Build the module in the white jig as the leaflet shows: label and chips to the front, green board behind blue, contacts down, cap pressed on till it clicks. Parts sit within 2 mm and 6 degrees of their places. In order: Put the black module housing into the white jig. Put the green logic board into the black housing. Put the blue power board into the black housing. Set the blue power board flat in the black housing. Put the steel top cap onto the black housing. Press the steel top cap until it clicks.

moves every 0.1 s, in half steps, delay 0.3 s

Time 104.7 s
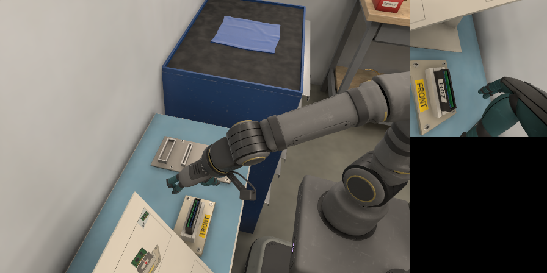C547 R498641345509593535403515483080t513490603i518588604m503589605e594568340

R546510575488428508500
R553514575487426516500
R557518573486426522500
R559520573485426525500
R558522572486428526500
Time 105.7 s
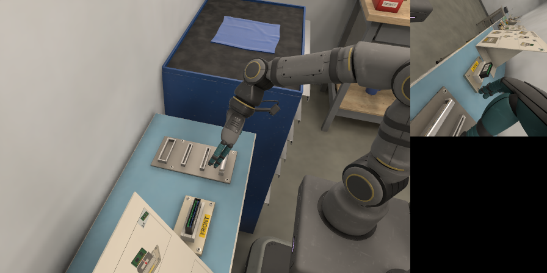C547 R516646376472595514465503406080t513489603i518589604m503590605e592568351

R500512500
hold
hold
hold
hold
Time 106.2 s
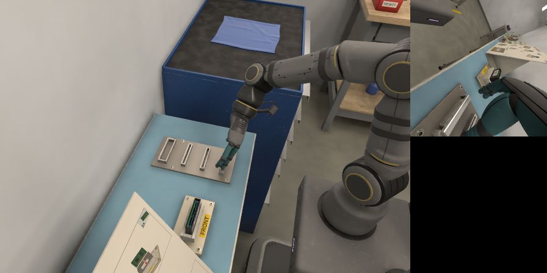C547 R518653379467594508476500403080t513489603i518589604m503590605e589569357

Ri499500500m500494500
Ri497500500m500472495
Ri496500500m501453477
Ri496500500m502456463
Rm501474466
hold
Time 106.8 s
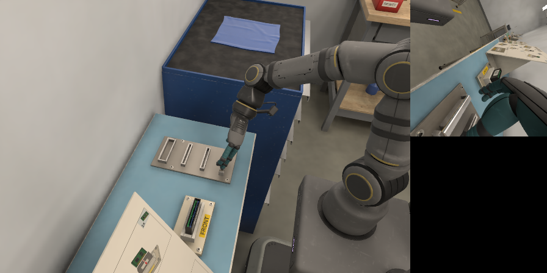C547 R518653379467594508475500403079t513489603i516589604m503573604e589569357

hold
Rm500499495
hold
R501504502
R501508502
